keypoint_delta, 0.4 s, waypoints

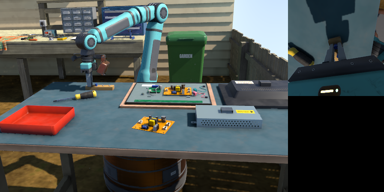R -303 416 1395, -2 100 1, 14 0 99, 12. Base. Camera 1296, -1 33 94, 100 4 0

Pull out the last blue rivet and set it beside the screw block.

R502500499497500491500500511 B500500500
